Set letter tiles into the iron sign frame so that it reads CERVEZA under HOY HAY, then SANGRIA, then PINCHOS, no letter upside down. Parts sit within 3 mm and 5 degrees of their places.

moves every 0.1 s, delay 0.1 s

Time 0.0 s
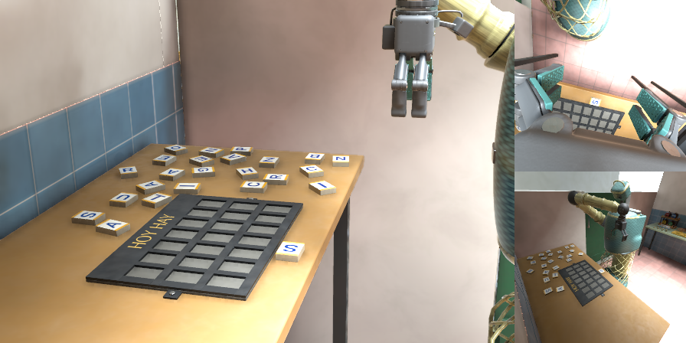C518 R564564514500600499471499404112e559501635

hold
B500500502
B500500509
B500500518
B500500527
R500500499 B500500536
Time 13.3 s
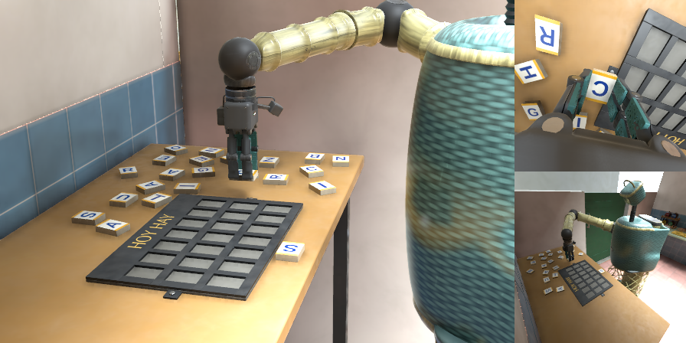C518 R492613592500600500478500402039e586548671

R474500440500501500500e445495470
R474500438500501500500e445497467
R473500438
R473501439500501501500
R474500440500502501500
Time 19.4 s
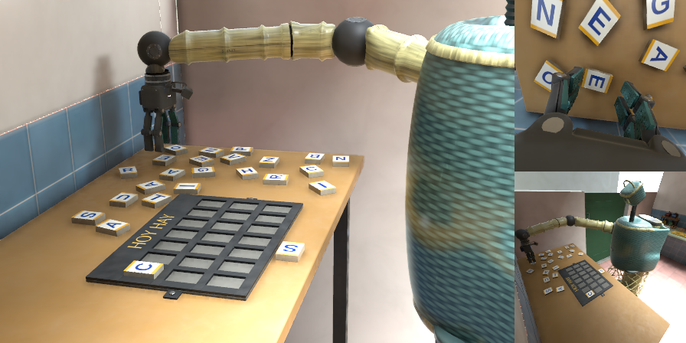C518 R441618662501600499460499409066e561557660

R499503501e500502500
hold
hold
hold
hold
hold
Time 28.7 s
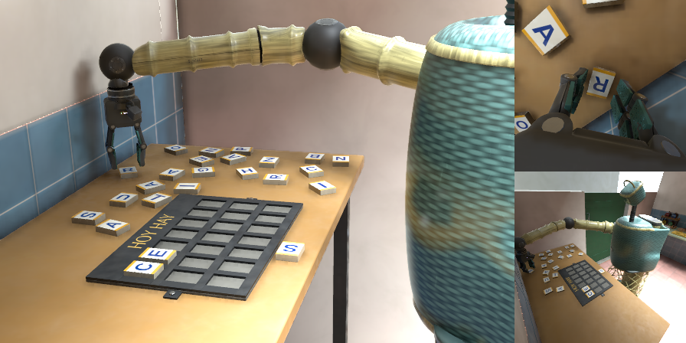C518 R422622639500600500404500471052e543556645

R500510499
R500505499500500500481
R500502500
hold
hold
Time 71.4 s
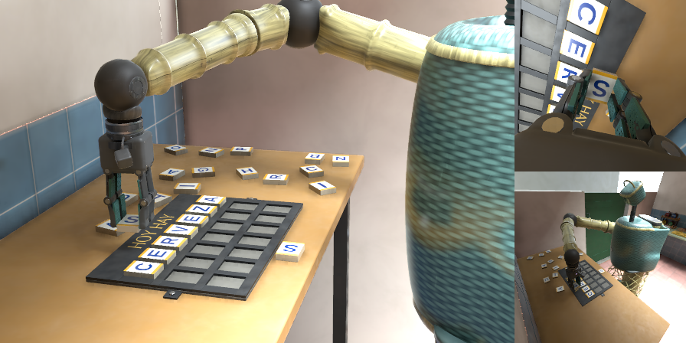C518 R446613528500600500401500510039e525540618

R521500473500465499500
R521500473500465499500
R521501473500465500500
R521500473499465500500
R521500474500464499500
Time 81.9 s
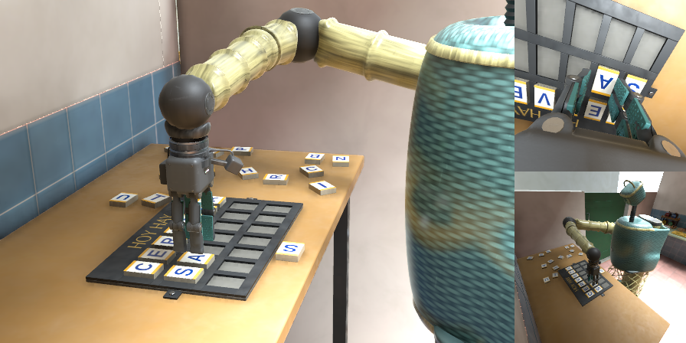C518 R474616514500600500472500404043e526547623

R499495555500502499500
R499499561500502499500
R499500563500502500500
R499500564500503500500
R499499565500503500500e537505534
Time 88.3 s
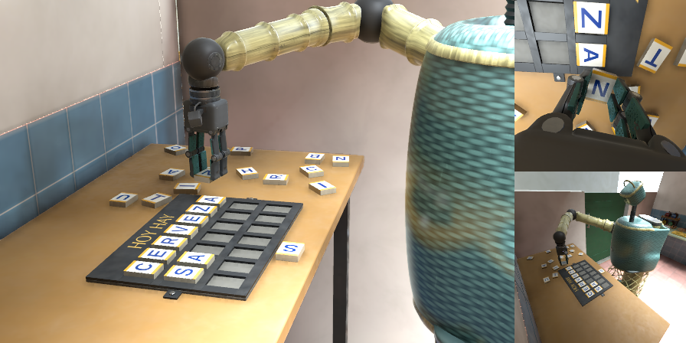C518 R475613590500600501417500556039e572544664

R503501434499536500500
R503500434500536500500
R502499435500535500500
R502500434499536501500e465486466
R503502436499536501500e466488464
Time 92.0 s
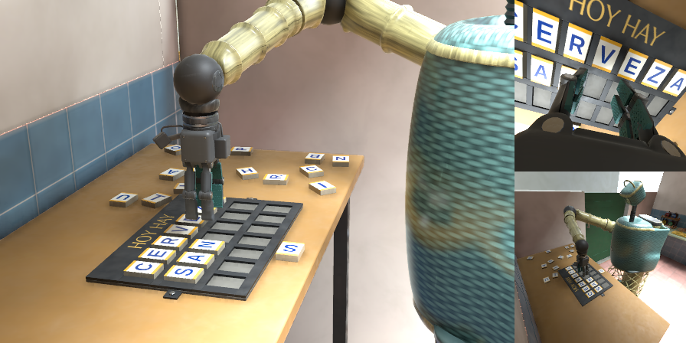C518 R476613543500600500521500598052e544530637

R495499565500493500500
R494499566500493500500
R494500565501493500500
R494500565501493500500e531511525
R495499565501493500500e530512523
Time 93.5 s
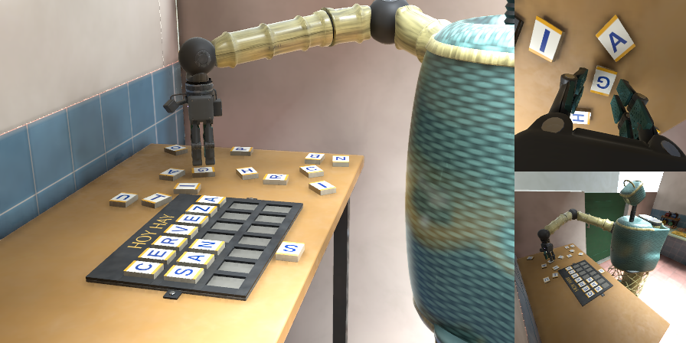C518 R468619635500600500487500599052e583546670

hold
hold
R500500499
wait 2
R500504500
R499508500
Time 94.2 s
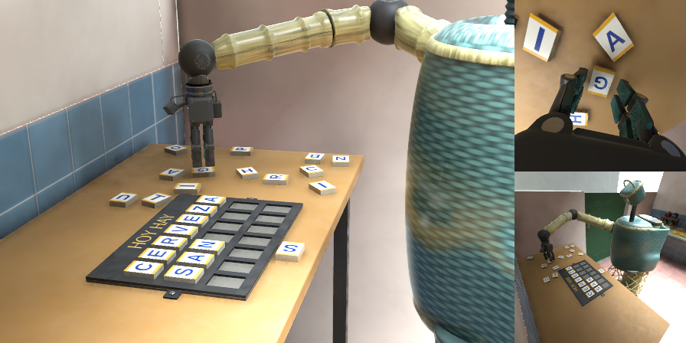C518 R468620636500600500487500599052e583546670

R499512500
R499512500
R500509499
R500505499500500500481
hold
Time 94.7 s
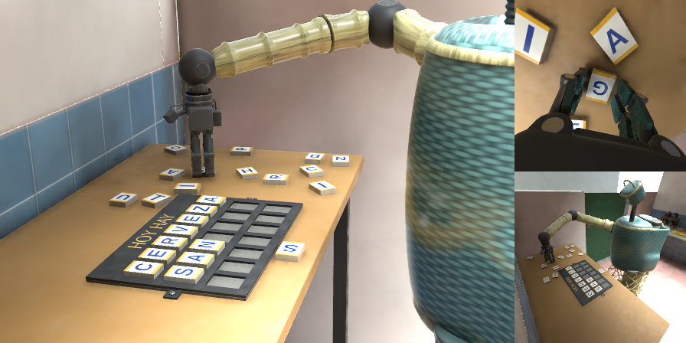C518 R468625636500600500487500599052e582548670

hold
hold
R500499500
R500495500
R500489499
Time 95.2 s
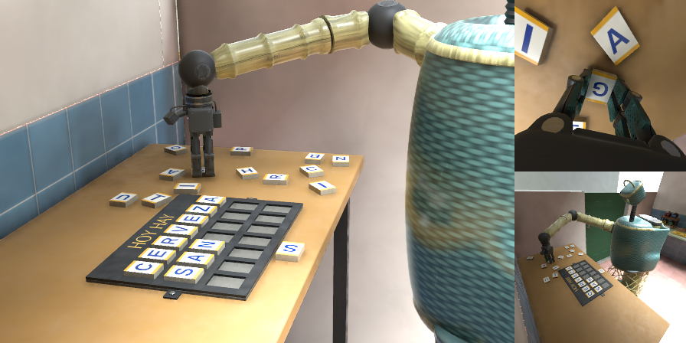C518 R468625636500600500487500599039e582548670

R501482497500498500500e503496500
R501478495500496500500
R502478488500490500500
R502481478500483500500
R504489468500475500500
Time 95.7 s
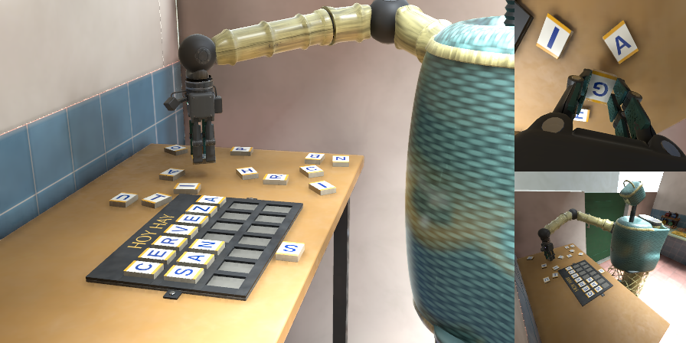C518 R469615632500600500476500597039e583545669

R505495460500469500500
R506499456500466500500
R506500454500464499500
R505500453500463499500e484505494
R506500454499463499500
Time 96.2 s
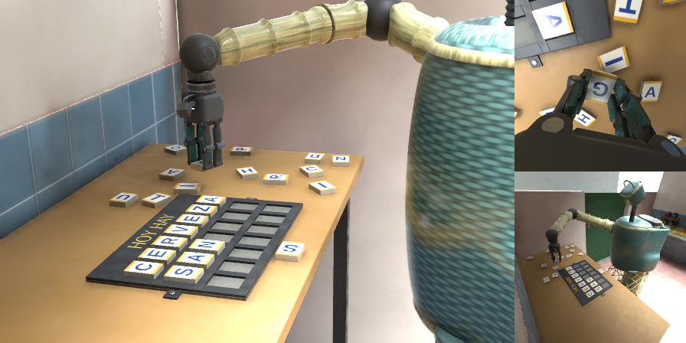C518 R472613610500600501424499565039e578543667

R506501454499463499500
R506500454500464500500
R506499453500464500500
R506499454500464500500
R506501454499463499500e478506488
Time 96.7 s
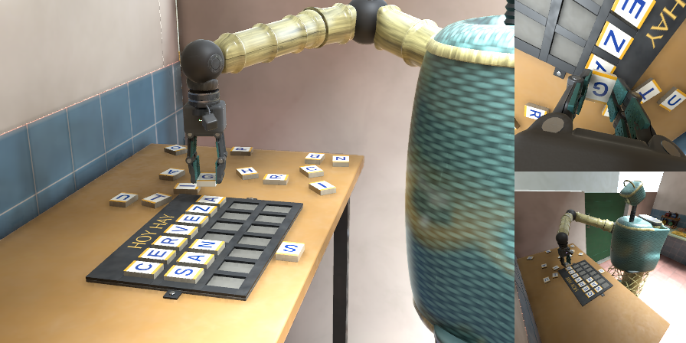C518 R475613584500600501400500501039e568544662

R506501454499463499500e476507486
R506500453500463500500e475505484
R507500453500463500500e475504483
R506500454500464500500e475504482
R506502455500464499500e474506481
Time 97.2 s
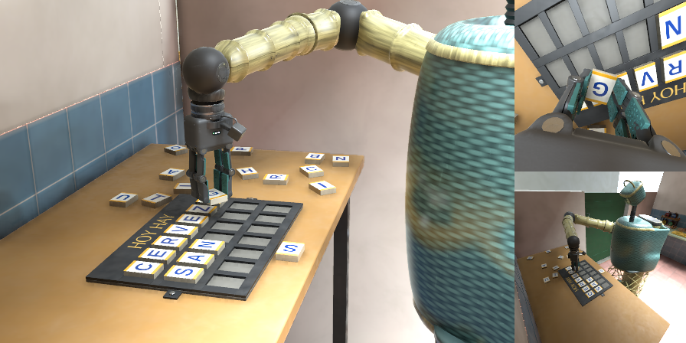C518 R479613559500600500423500436039e555547653

R505505459500467499500e475505480
R504507463499471500500e479507483
R504509471499478500500e483509486
R503511480500484500500
R502509489500490500500
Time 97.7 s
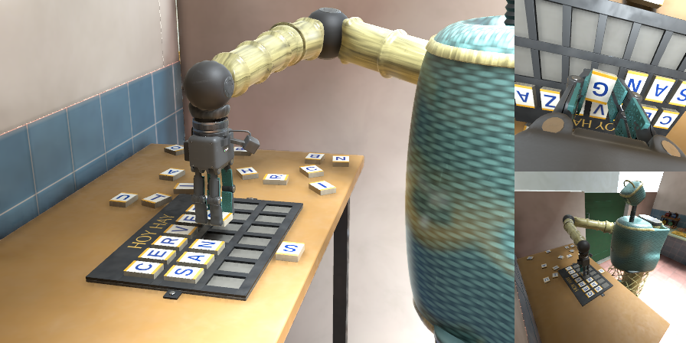C518 R481617539500600500466500406039e543550643

R501505494
R501502498499499500500
hold
R500500500500500500500
hold
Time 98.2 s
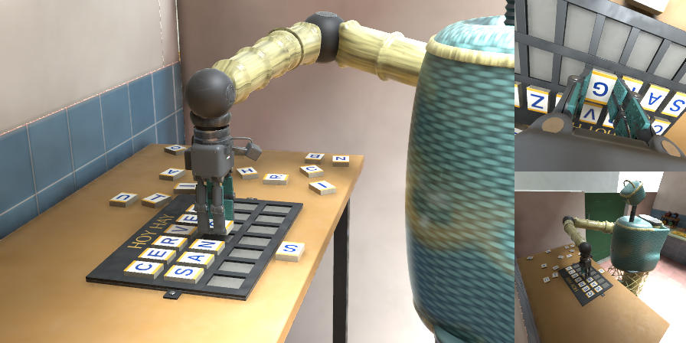C518 R482619537500600500472500404039e541552642

R500500500
R500503500
R500506500
R501508500
R501508500
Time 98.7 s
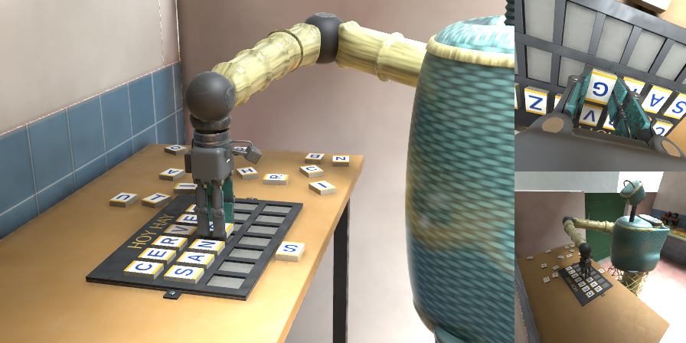C518 R482621537500600500472500404039e540552642

R500507500
R500505500
hold
hold
hold
hold
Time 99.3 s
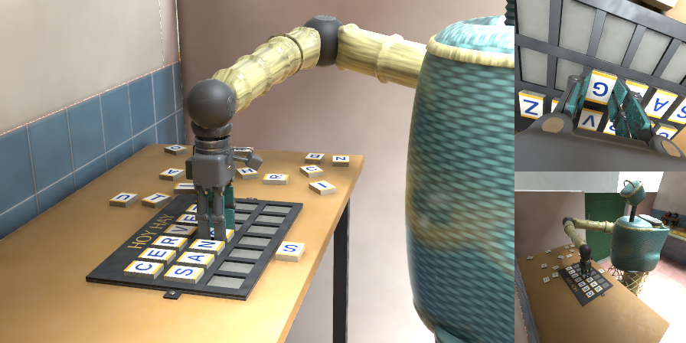C518 R482624537500600500472500404039e540554642

hold
R500501501
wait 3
R500501500500500500510
R500501500500500500504
R500499500
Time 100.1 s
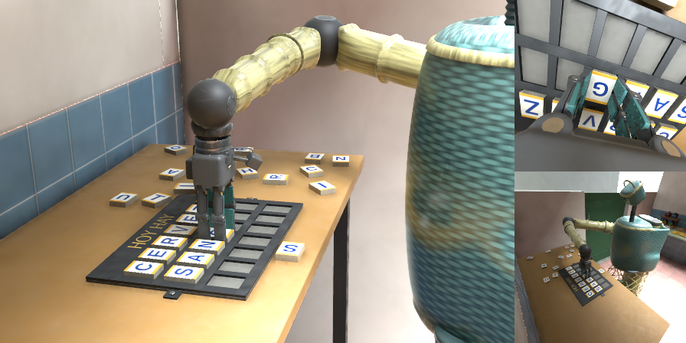C518 R482624537500600500472500404040e540554642

R500494499
R500488501
R501482504
R504480511
R509481522e519493516
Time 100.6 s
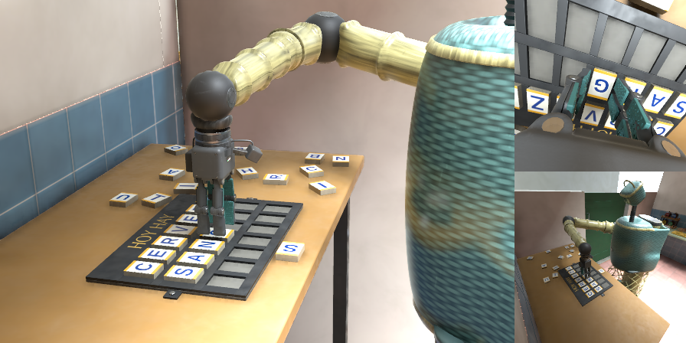C518 R482619538500600500472500404043e541551643

R514486537500499500509e530498526
R518493551500498500500e542501535
R521498559500498499500e549502537
R523500562500498499500e555506538
R523500564500498500500e558507535
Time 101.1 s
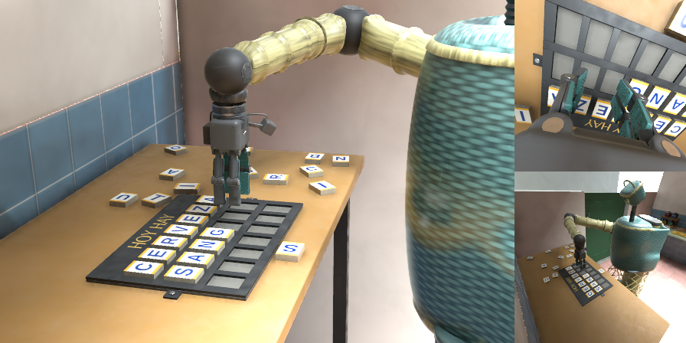C518 R491613564500600500475500403052e566551662

R524500565501497500500e560507532
R524500565e560506527
R523500564500498499500e560506523
R522502561500498499500e557507519
R520506556501498500500e550509514
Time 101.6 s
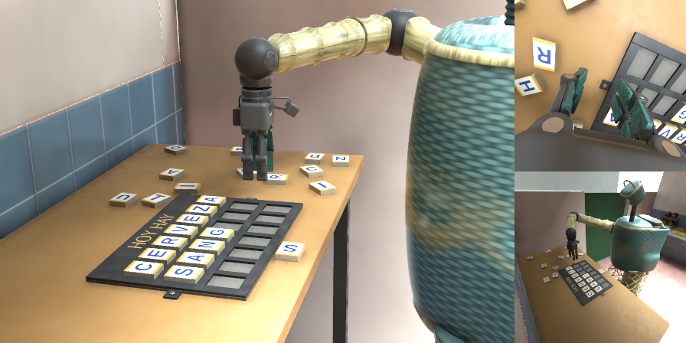C518 R502613596500600499479499402052e593554675

R516510546501498500500
R512511534
R507510522
R503507511
R501504504
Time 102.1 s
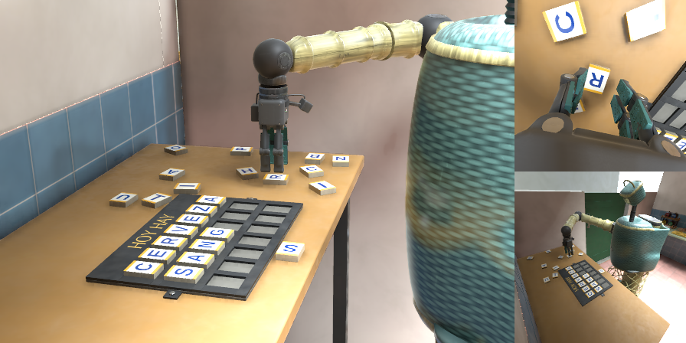C518 R511618618500600499481499402052e614558680

hold
hold
hold
hold
R500504499
R500508499500499500500
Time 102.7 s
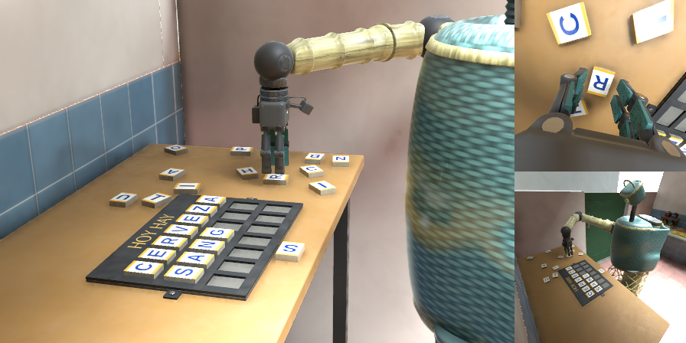C518 R511619620500600500481500402052e615559681

R500511499
R500512500
R500509500
R500505500500500500481
R500502499
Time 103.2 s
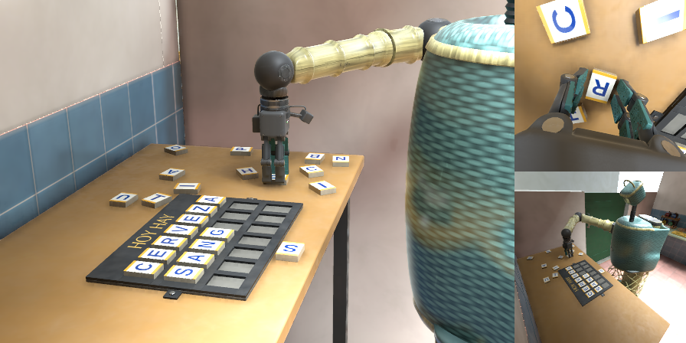C518 R511625619500600500482500402052e614561681

hold
hold
R499499500
R499496500
R500491499e501498500
R500484497e498497499
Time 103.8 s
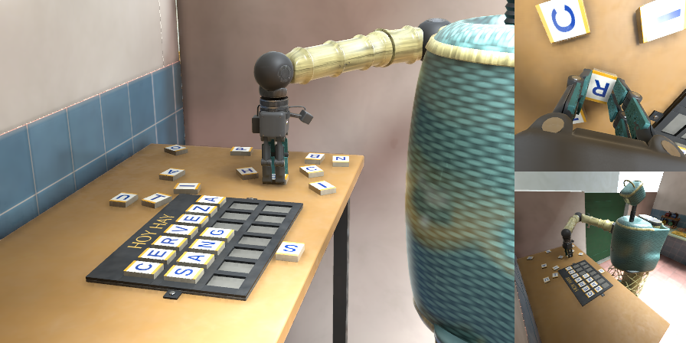C518 R511624619500600500482500402039e614561681

R498478494
R494478485500501500500
R490483475
R486489463500501500500
R483495453500502500500e457493489
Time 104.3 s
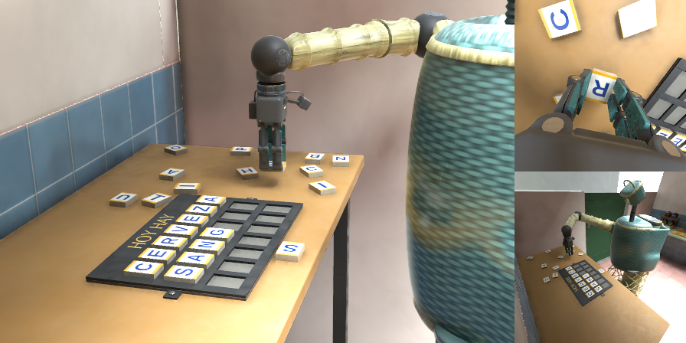C518 R509615613500600500481500402039e609556679

R480499448500502500500e451494486
R479500446500502500500e448495483
R479499446500503500500e448494480
R480500445e448496477
R480501446499502500500e450497475
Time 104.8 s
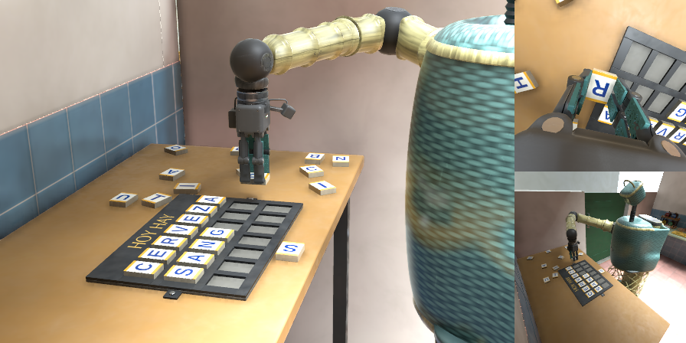C518 R497613582500600501477501403039e577552668

R480502447499502500500e451498473
R481504450500502500500
R484508456500502501500
R488510466
R491510476499501501500
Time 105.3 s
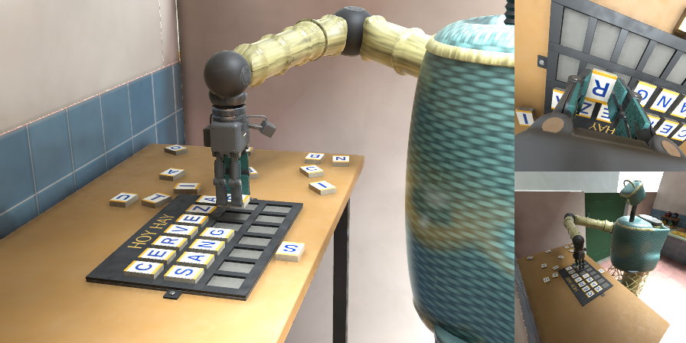C518 R488616557501600501473501404039e557551656

R495508487
R498505494
R499502498500500500500
hold
R500500500
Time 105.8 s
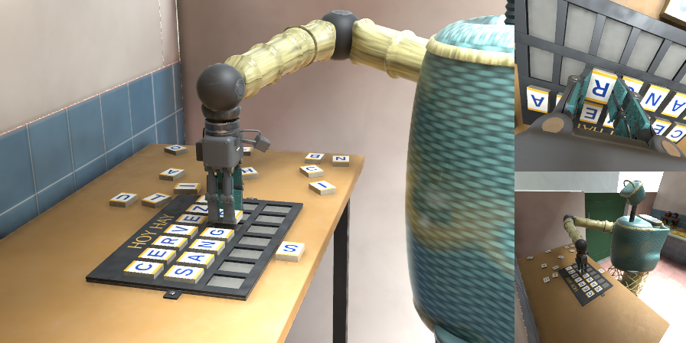C518 R485619550500600500472500404039e550552651

hold
hold
hold
R500503500
R500506500
R500507500
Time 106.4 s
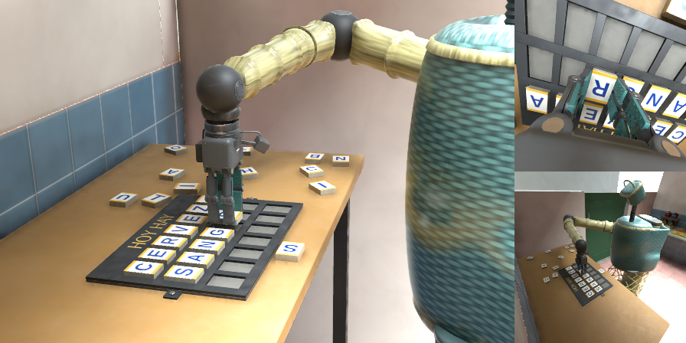C518 R485621550500600500472500404039e550553651

R500507500e500509502
R501507500e499508500
R500505500
hold
hold
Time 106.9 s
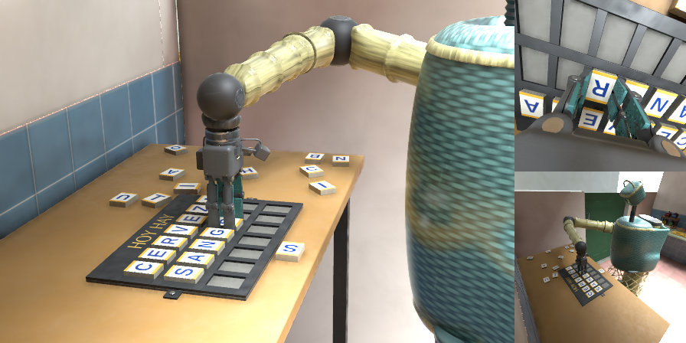C518 R485624550500600500472500404039e550555651

hold
R500501500500500500510
R500501500500500500504
R500500500
R500496500
R500491500
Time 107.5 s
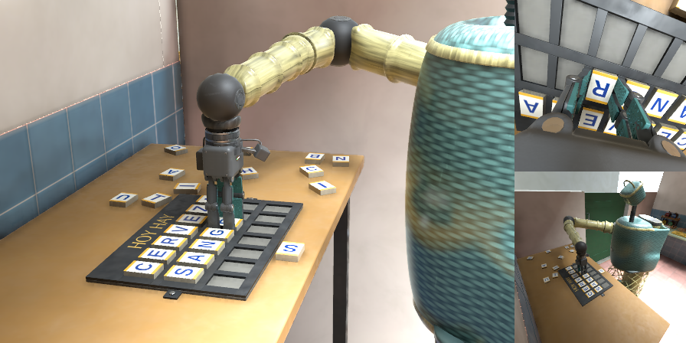C518 R485624550500600500472500404043e550555651

R500485501
R498482505
R494482514500499500500
R489484524500498500509
R484490537500497500500
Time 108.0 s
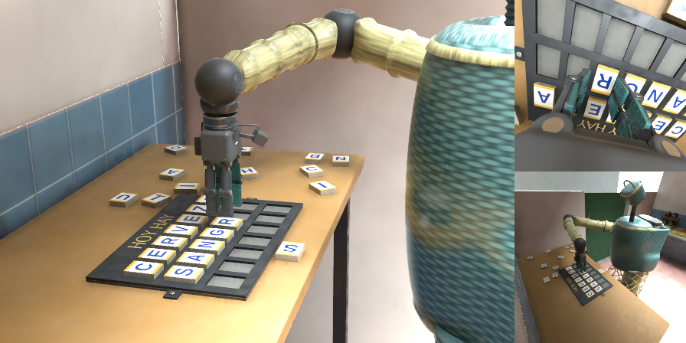C518 R484616553500600500473500404043e552551652

R481496546500496500500e519505515
R478499552500496500500e519508515
R477500554500496500500e517508513
R477500554501496500500e515506511
R477501553501495500500
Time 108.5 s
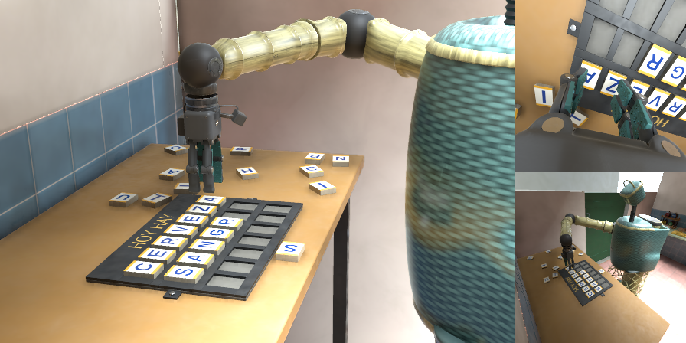C518 R473613578500600499480499402052e562553660

R478505549500496501500
R481508544500497501500
R485510534501497501500
R489510524
R494509512501499500500
